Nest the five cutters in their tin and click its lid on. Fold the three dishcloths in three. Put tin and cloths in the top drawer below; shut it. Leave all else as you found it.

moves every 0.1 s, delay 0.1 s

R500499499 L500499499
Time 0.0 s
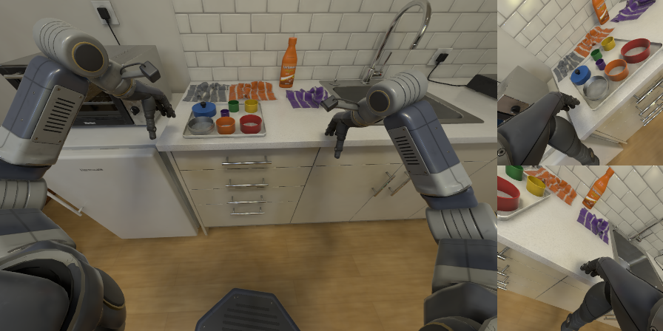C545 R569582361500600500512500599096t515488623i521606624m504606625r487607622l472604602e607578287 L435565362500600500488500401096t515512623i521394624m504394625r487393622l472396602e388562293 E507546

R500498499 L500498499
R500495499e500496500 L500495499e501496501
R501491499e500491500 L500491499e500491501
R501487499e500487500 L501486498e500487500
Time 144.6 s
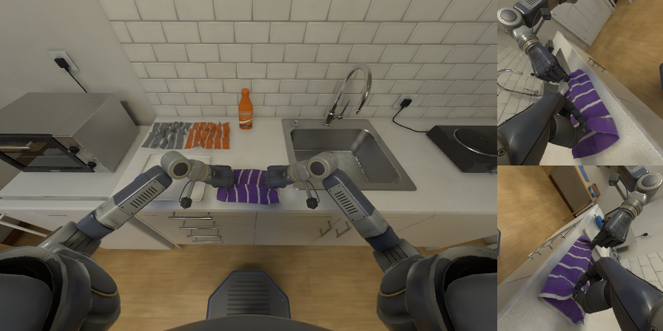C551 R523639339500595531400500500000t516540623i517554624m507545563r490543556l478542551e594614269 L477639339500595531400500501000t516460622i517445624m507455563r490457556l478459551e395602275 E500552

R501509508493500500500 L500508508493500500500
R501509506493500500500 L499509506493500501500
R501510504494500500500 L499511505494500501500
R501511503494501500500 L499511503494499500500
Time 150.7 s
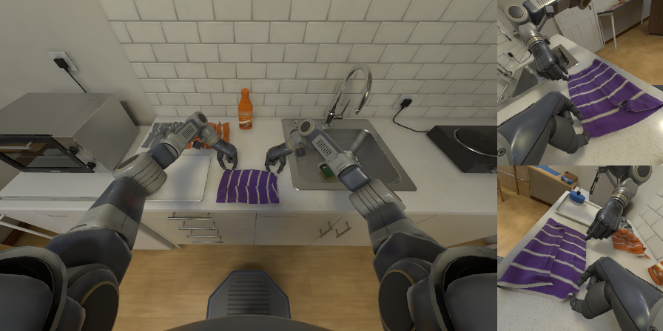C551 R528647364500598478403505524014t515526624i515567625m506544574r490540566l479539560e582597300 L477648368500598478400502508013t515473624i515433625m506456574r490460566l478461560e431585312 E500552

hold
hold
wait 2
L499498497
hold
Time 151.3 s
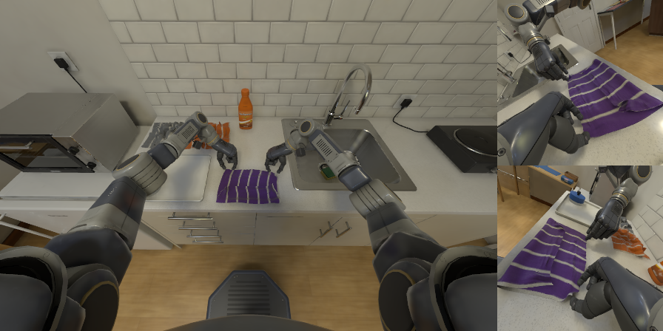C551 R528647364500598478403505524014t515526624i515567625m506544574r490540566l479539560e582597301 L477648368500598478400502508013t515473624i515433625m506456574r490460566l478461560e431585313 E500552

hold
hold
R500503498e500498502 L500503498
R500507498 L500507498
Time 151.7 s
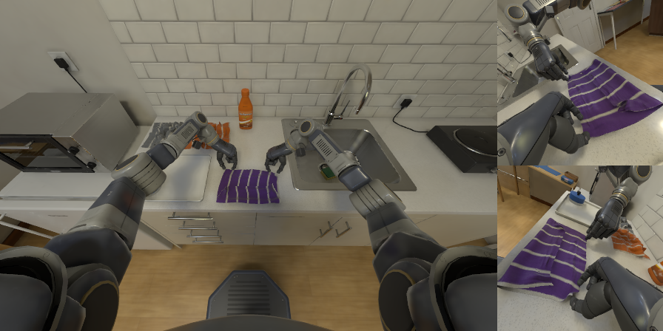C551 R528648364500598478403505524014t515526624i515567625m506544574r490540566l479539560e582597301 L477648368500598478400502508013t515473624i515433625m506456574r490460566l478461560e431585312 E500552

R500507499500501500500 L500508498
R499507499 L500506498
R499505498 L499505498
R499503498 L500504498
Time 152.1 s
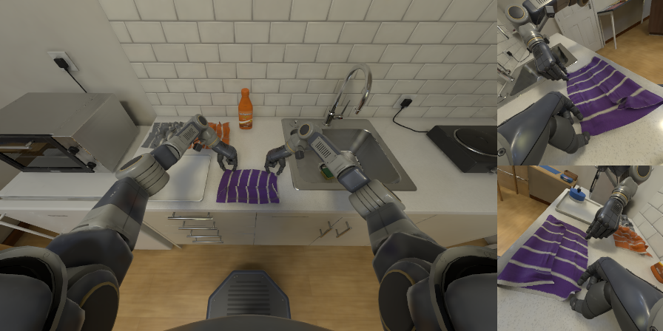C551 R528651364500598478403506525014t515526624i515567625m506544574r490540566l479539560e582598300 L477651368500598478400502508013t515473624i515433625m506456574r490460566l478461560e432585313 E500552

R499502499
L501501497
R498501499 L502501497
R497501500 L503501497
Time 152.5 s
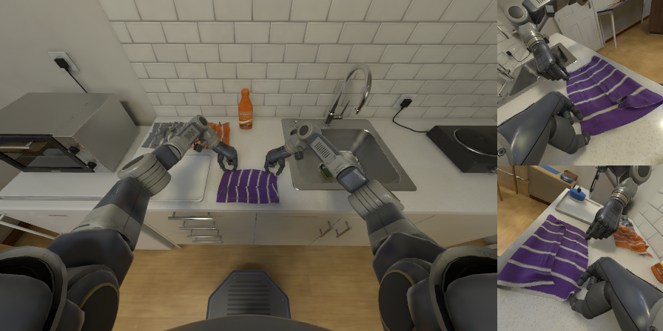C551 R528651364500598479403505525014t515526624i515566625m506544574r490540566l479539560e582598301 L477652369500598479400502508014t515474624i515433625m506456574r490460566l478461560e433585313 E500552

R496501500i500503501 L505501497t501499500
R495501500 L505501497
R496501500i499504501 L504501497
R497501500i499505501 L503501497
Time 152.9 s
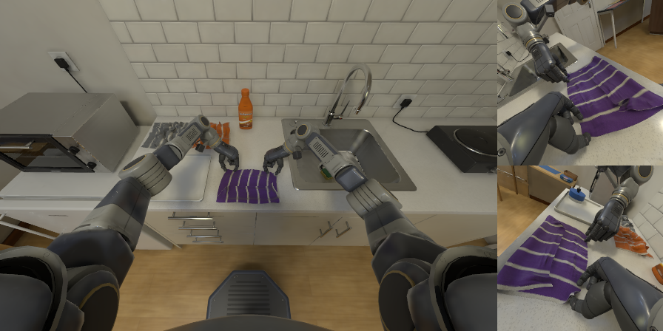C551 R526651365500598478403505525013t515526624i516565625m506544574r490540566l479539560e581598301 L478652368500598479400502508016t515476625i515433625m506456574r490460566l478461560e434586313 E500552

R498502499 L502502497t500497500
R499503499
Ri499506501
Lt500496499
Lt500495499
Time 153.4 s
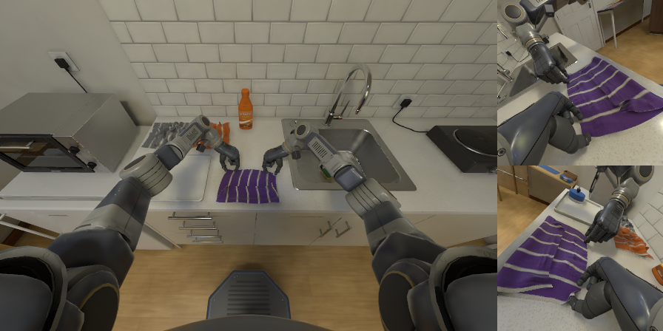C551 R525651365500598479403505525013t515526624i515565625m506544574r490540566l479539560e580598302 L479651369500598479400501508016t515476625i515433625m506456574r490460566l478461560e434586313 E500552

Ri499507501
hold
Rt500506500i499498501 Lt499494500i500504500
Ri500497500
Rt500506500i500495500 Li500504500
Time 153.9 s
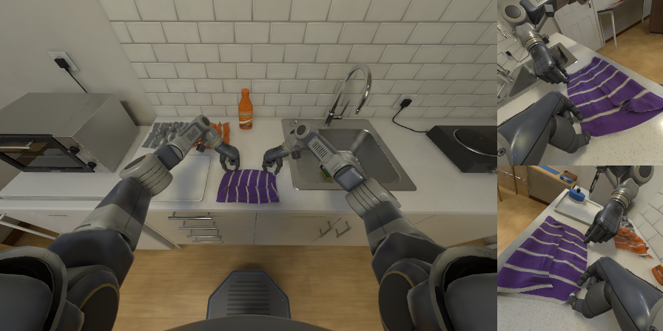C551 R525651365500598479403505525012t515527625i515565625m506544574r490540566l479539560e580598302 L479652368500598479400502508013t516473624i515434625m506456574r490460566l478461560e434586313 E500552

Rt500505500i501494500 L501503498t499494500i500505500
Rt500505500 Lt499494499
Rt500505500i500495500 Lt499494499i500505500
Rt500505500i500495500 L501503497t499493499i500505500
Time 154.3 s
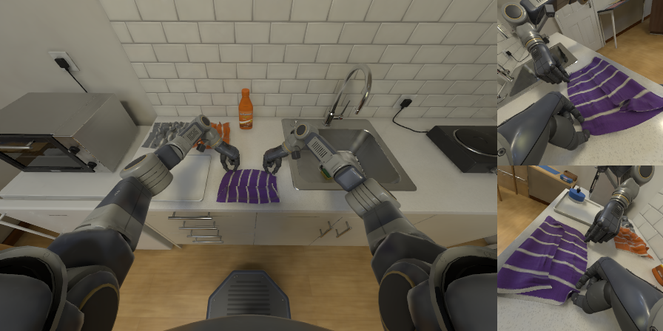C551 R525651365500598479403505525000t515535625i516558625m506544574r490540566l479539560e580598302 L479652369500598479400501508006t516469625i516440625m506456574r490460566l478461560e435585314 E500552

Rt500505500i500495500 Li501505500
Rt500505500i501496500 Li501505500
Rt500506500i501496500 Lt500494500i501505500
Rt500506499i501496499 Li500506499
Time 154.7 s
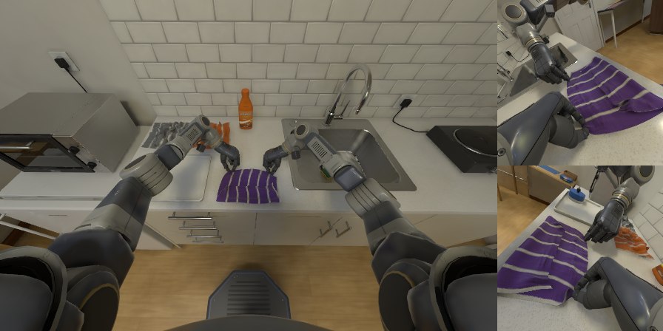C551 R525652365500598479403505525000t515540625i517552626m506544574r490540566l479539560e580598302 L479652369500598479400502508000t516466625i516445626m506456574r490460566l478461560e435586313 E500552

Rt500506499i501495498 Lt500493499i501506498
Rt501511496i502489496m500500499r500500499l500500499 Lt499492499i501505498
Rt502523491i503479490m500500497r500500497l500500497 Lt499492499
Rt503534485i505470484l501500497 Lt499491499i500504499
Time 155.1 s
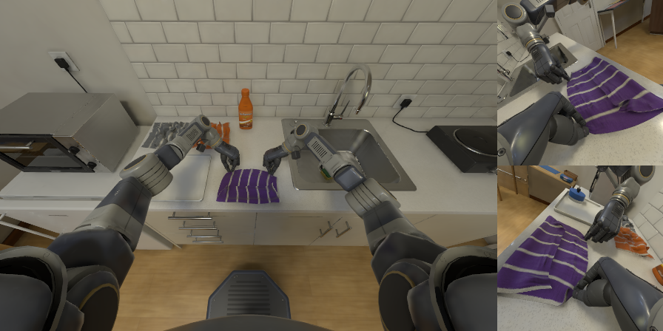C551 R525652365500598478403505525000t515541625i518550625m506544574r490540566l479539559e580598302 L479651369500598479400502508000t516464626i517448625m506456574r490460566l478461560e435586313 E500552

Rm500500497r500500497 Lt500490497
Rm500500497r500500497l501501497 Lt501479492i503516493m500500497r500500498l501500498
Rm500500497 Lt503469486i506527487r500500497
Rm500500497r500500497l500500498 Lt503466484i506529484m500500497r500500497l501500497
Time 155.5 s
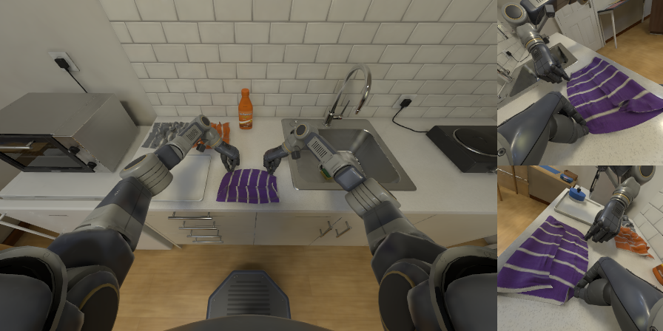C551 R525652365500598478403506525000t512544625i517551625m506544569r490540562l479540555e580598302 L479651369500598479400502508000t516462626i518448626m506456573r490460565l479461559e435586314 E500552

Rm500500497r500500497l500500498 Li505529485m500500497r500500497
Rm500500497l500500498 Lm500500497r500500497l501500497
Rm500500497r500501498l500501498 Lm500500497r500500497
Rm500500497r500501498 Lm500500497r500500497l500500498
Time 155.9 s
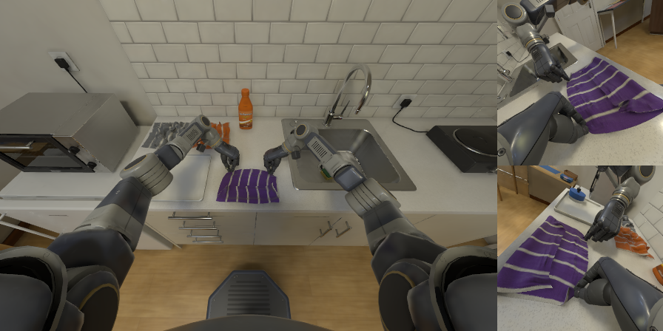C551 R525652365500598478403506525000t512544625i517551625m506544566r490540558l479540553e580598302 L479651369500598479400502508000t516462626i517449626m506456569r490460561l479461555e435586314 E500552

R500501499t506528488i505473486m500500499r500501499 Lm500500497r500500497l500500498
R500499499t504511495i501489494m500500502r500499502l500500502 Lm500500497l500500498
R501495500t503489499i499510500m500499505r500499504l500499504 Lm500500497r500499498l500499498
R501490500t503483500i498519500m500500509r500499508l500498507
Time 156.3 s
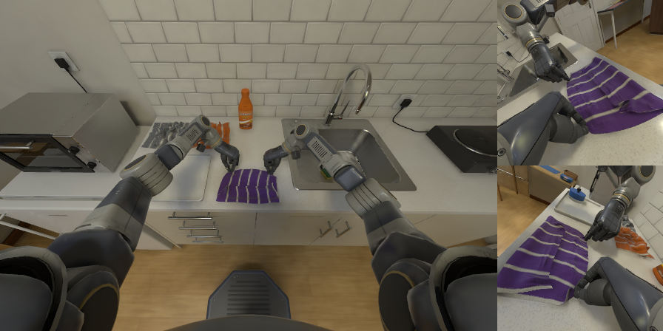C551 R525651365500598478403506524000t513543625i517552625m506544566r491540559l478541553e580598302 L479651368500598478400502508000t516462626i517449626m506456565r491460558l479461553e435586313 E500552

R500487499t502482500m500500506 Lm500499498l500499499
R500487498500499500500m500500505 Lr499499499l500499499
R500490498501495501500i500504500
R500494498502490502500 Lr500499499l500499499
